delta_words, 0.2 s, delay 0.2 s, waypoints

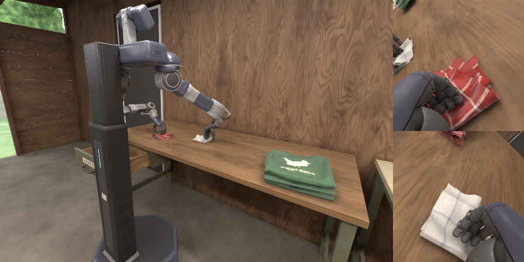R 106 427 1341, 0 100 1, -78 -1 62, 42, tips 15 18 124, 21 75 126, 4 75 125, -13 76 122, -28 78 110. L -303 428 1460, 1 100 0, -79 1 62, 51, tips 15 -14 124, 21 -79 125, 3 -80 125, -13 -81 122, -27 -83 109. Base. Camera 1243, 1 26 97, 100 -2 0

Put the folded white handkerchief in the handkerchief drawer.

R down 3 tipaway 0 close 1t500500500i500499500m500500500r500498500l501498500 L down 3 away 1 tipaway 0 open 1t500500500i500499500m500500500r500501500l500501500 B499500500
